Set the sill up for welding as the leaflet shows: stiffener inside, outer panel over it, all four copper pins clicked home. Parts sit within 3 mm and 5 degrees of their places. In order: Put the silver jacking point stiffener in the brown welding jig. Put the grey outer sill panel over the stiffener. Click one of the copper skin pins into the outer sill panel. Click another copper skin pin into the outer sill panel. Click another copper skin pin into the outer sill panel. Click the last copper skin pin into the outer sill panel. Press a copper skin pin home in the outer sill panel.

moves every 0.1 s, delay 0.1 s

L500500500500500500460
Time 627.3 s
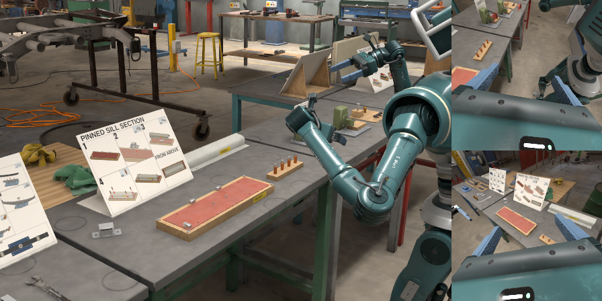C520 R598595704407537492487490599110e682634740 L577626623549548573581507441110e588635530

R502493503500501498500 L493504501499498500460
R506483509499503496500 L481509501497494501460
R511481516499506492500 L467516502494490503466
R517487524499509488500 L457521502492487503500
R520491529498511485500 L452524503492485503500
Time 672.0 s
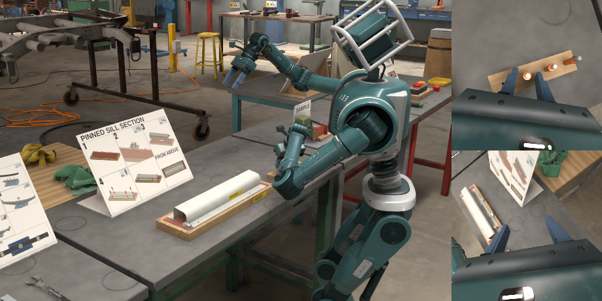C520 R502617754444579473457500590074e583620801 L558693735481584551593500536030e551669636

hold
hold
hold
L500494500
L500482501
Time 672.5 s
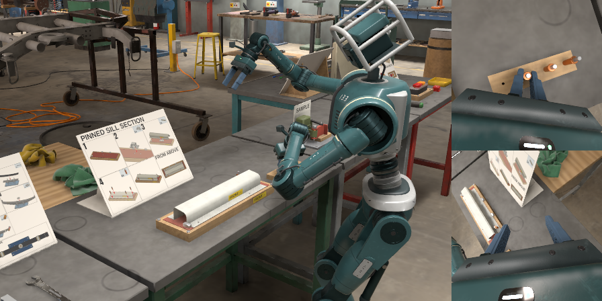C520 R502617754444579473457500590074e583620801 L558692735481584551593500536015e550669637

L500469501
L500461500
L496461492500498500500
L489467480500495500500
L482477467500492500500e493496481
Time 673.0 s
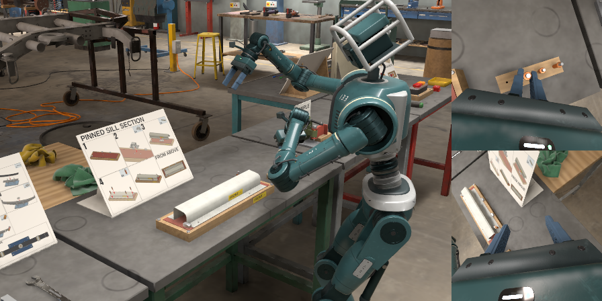C520 R502617754444579473457500590074e583620801 L556675733480584551593500537015e546662639

L477489459499490500500
L475498454499489500500
L473500452500489500500
L474501452500489500500
L474500452499488500500
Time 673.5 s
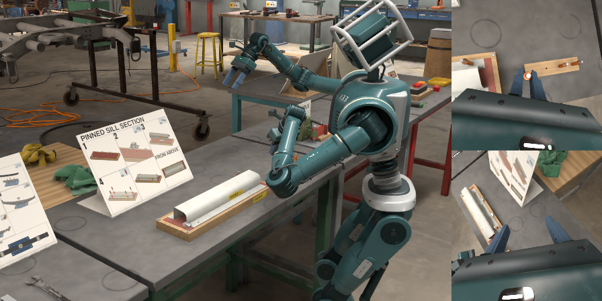C520 R502617754444579473457500590074e583620800 L544671710471584547584500554015e545663618

L474500453499488500500
L474500453500489500500
L474500452500489500500
L474500452500489500500
L477507457500490500500
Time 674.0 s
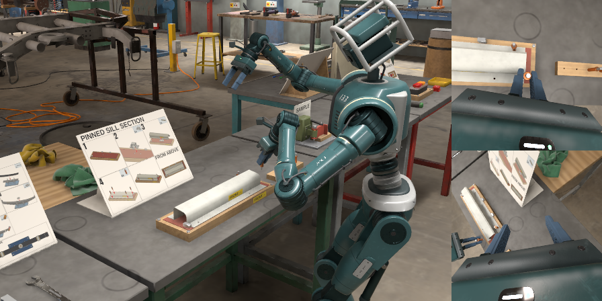C520 R502617754444579473457500590074e583620800 L530671685462584539572500570015e551660594

L480518465499491500500
L485525476499494500500
L491527488500497501500
L496522496
L499511499500499500500
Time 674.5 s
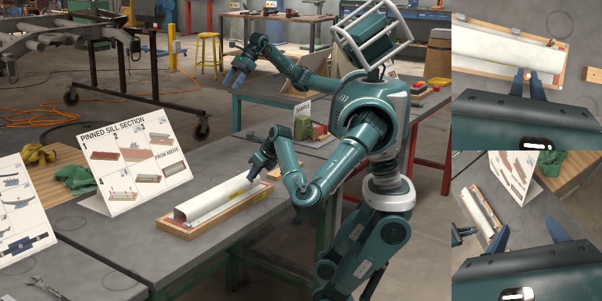C520 R502617754444579473457500590074e583620800 L522682671458584534563500577015e560661583

hold
hold
hold
hold
L498504501
L496509501501500500500
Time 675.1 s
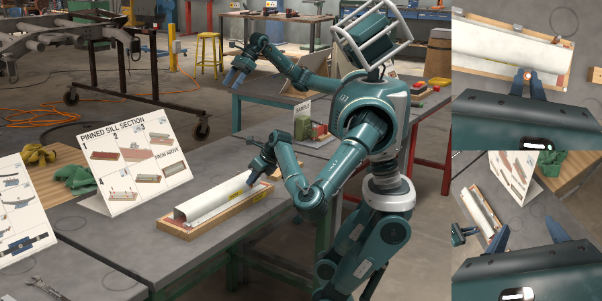C520 R502617754444579473457500590074e583620800 L522684671458584534563500578015e560661583

L497511501
L498510500
L499509500
L500510500
L500512500
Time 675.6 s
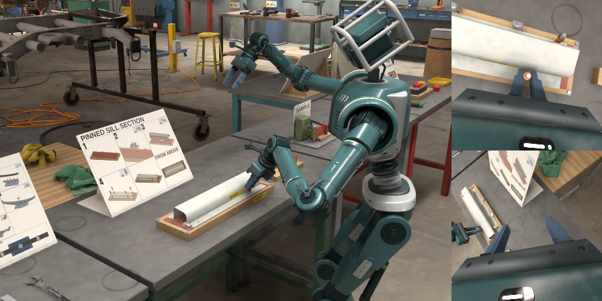C520 R502617754444579473457500590074e583620800 L521688672457584535563499578015e562662582

L500512500
L500512499
L500510499
L500503499
L500500499
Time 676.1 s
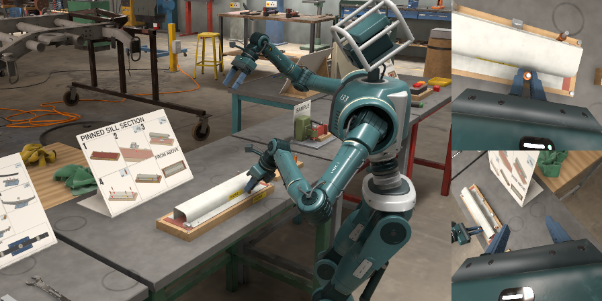C520 R502617754444579473457500590074e583620800 L521690672457583535563499578015e563663582

L500499499
hold
hold
L500499500500500500521
hold
hold
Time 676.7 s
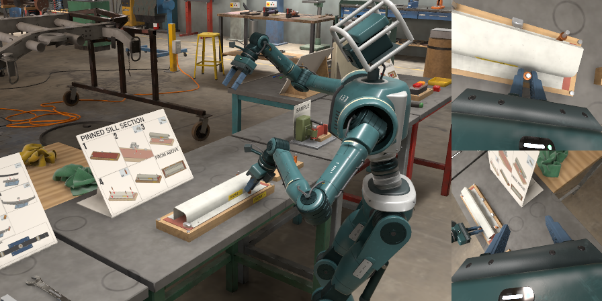C520 R502617754444579473457500590074e583620800 L521690672458584535563499578022e563663582

hold
hold
hold
L501492500
L501479501
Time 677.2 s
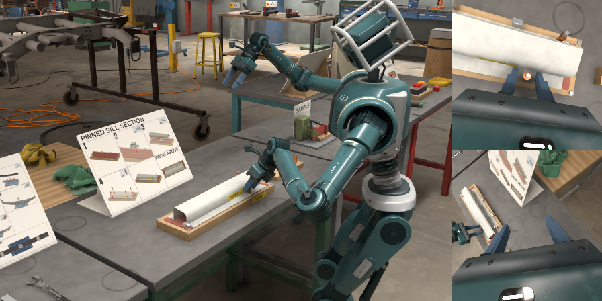C520 R502617754444579473457500590074e583620800 L521689672458584535563499578036e562662582

L505471509500503500500
L513471522499506499500
L521478536499509499500
L527489545498512499500
L529497549498514499500
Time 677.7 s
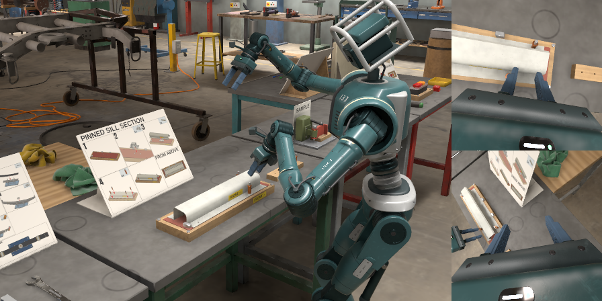C520 R502617754444579473457500590074e583620800 L529677685463585538572500569036e552662596

L529500550499514499500
L530500550499514499500
L531500550499514499500
L530499550498513499500
L530499549498513499500
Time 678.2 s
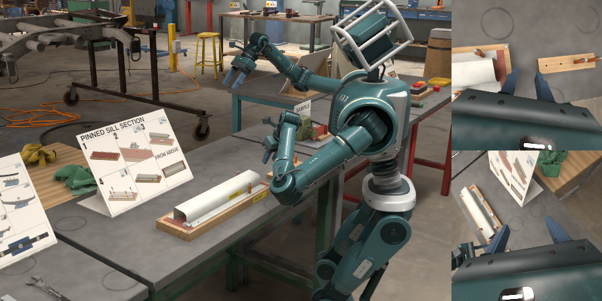C520 R502617754444579473457500590074e583620800 L545676711475586544587500549036e546664622

L530500549499514499500
L530500549499514499500
L529502548499513499500
L528505546499513499500e509497542
L524513539499511500500e512501532
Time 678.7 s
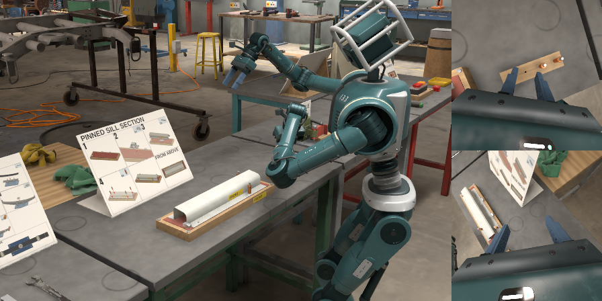C520 R502617754444579473457500590074e583620800 L560677737487588546596500527036e547661647

L517522528500508500500
L509529515500504500500
L504530507500502500500
L501522502
L500511500
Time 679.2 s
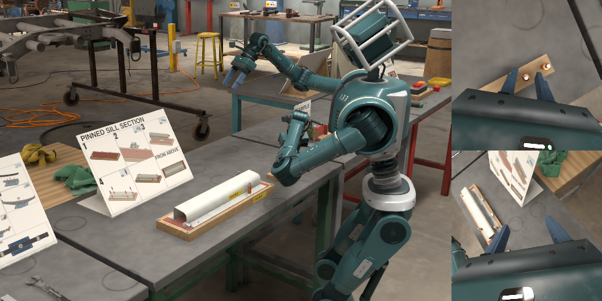C520 R502617754444579473457500590074e583620801 L565689745491588546598500519036e551665651

hold
hold
hold
L500500500500500499465
hold
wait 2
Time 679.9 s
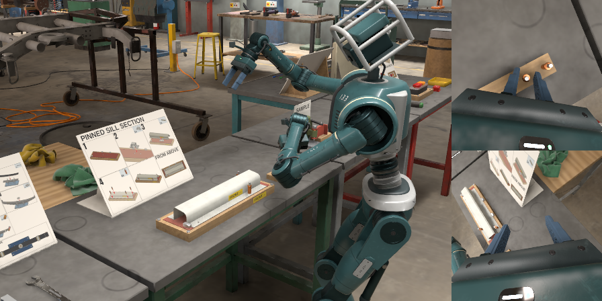C520 R502617754444579473457500590074e583620801 L565690745492588546598500519021e551665650

hold
hold
L500492500
L500479500
L500466500
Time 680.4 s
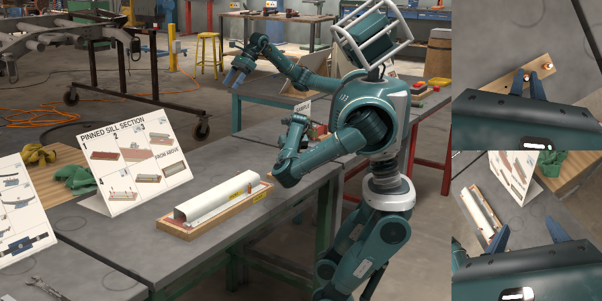C520 R502617754444579473457500590074e583620801 L565688745492588546598499519015e550664651

L499458499
L491459492500498500500
L479469480500496500500e489491490
L468482468500494500500e488498474
L462492461500493500500e489502464
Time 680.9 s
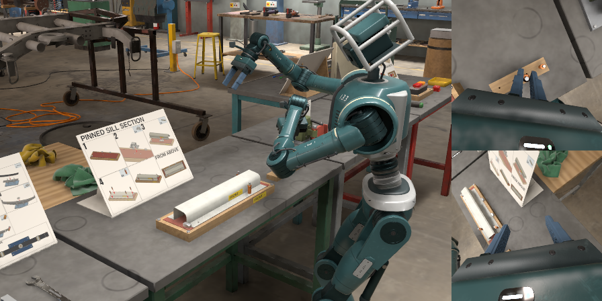C520 R502617754444579473457500590074e583620801 L559670739490588546597499522015e545658649

L460497459500493501500
L460500459500493500500
L459500459500492500500
L459500459499492500500
L459499458499492501500
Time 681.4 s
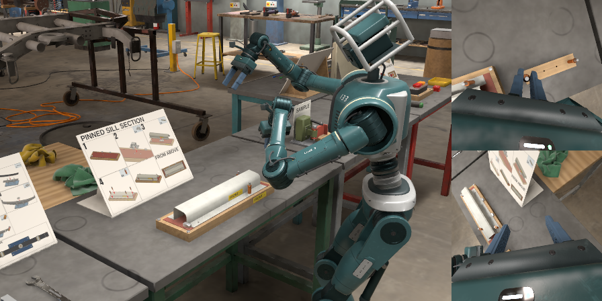C520 R502617754444579473457500590074e583620800 L538669718484588544594500535015e541658626

L459499458500492500500
L459500459500492500500e504499464
L459500458500492500500e506498467
L460500459500493500500e506496469
L459499458500493500500
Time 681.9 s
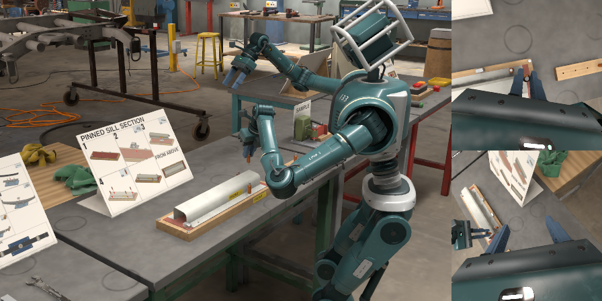C520 R502617754444579473457500590074e583620801 L517669696478588541588500548015e543656607

L459499458500492500500
L459499458500492501500
L459499459500492501500
L459500458499492500500
L459499458499492500500
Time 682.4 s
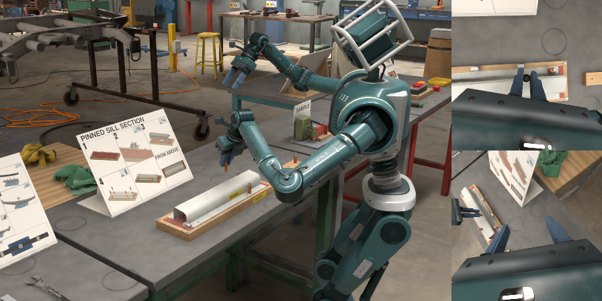C520 R502617754444579473457500590074e583620801 L495669674472588538580500560015e546652595

L460499458500492501500
L459499458500492501500
L459499458500492501500
L459499458500492501500
L460499458500492501500
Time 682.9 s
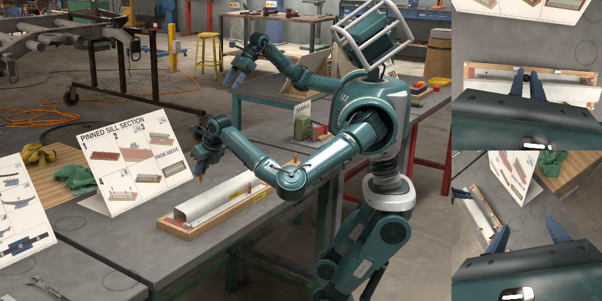C520 R502617754444579473457500590074e583620801 L474669652467588533571500570015e546647590

L463505460500493500500
L469515467499494500500
L478525476499495501500
L489529487e503511502
L497524494e504512502
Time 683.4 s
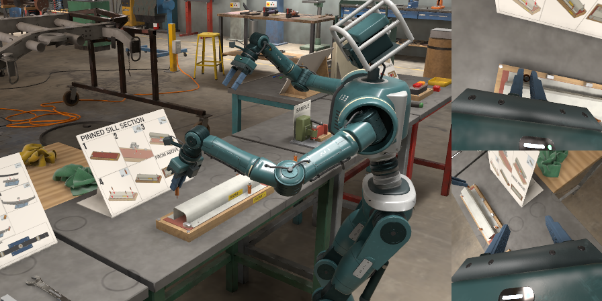C520 R502617754444579473457500590074e583620801 L458676635464589529563501578015e545646591

L500513499
hold
hold
hold
L503505499501500498500
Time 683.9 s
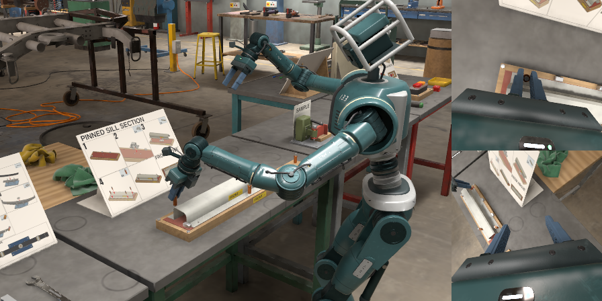C520 R502617754444579473457500590074e583620801 L458681634463588529563501578015e546648591

L505510498502500497500
L504513498
L502512499
L501511500
L500511500
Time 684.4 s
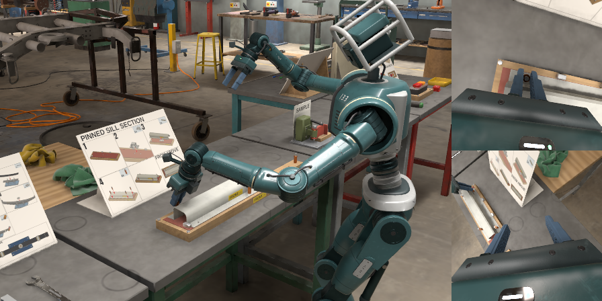C520 R502617754444579473457500590074e583620801 L459686634465589530563498578015e547650591

L500513500
L500515500
L500513500
L500511500
L500505500
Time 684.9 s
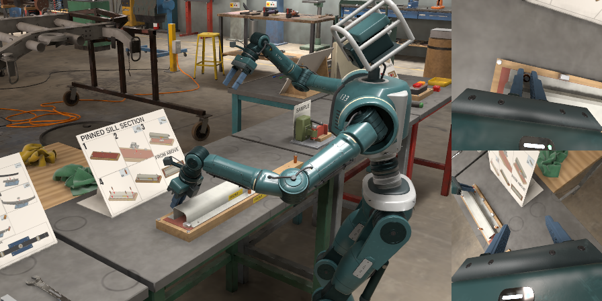C520 R503617754444579473457500590074e583620801 L459689634465588531563498578015e548651591

L500500500
L500499500
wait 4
L500498500
hold
hold
L500500500
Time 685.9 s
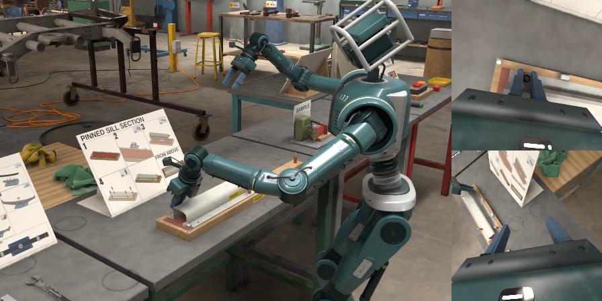C520 R502617754444579473457500590074e583620800 L459689634466589530563498578015e548651591

L500503500
L500506500
L500508500
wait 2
L500504500
L500500500
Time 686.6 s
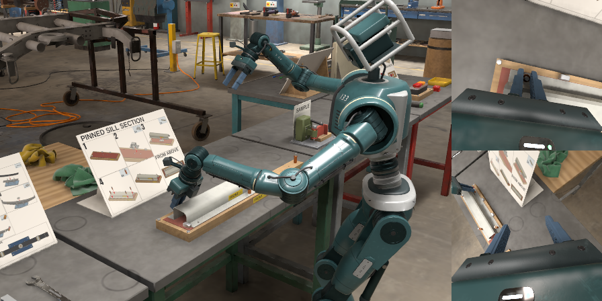C520 R502617754444579473457500590074e583620801 L459689634465589530563498578015e548651591

L500499500
hold
hold
L500493500
L500487500
L500482500
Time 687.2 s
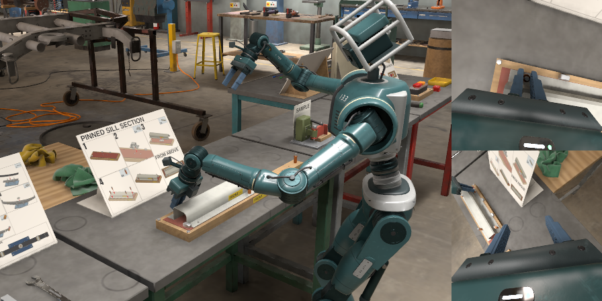C520 R502617754445579473457500590074e583620801 L459688634466589530563498578015e547650591

L501479500
L501488500
hold
hold
hold
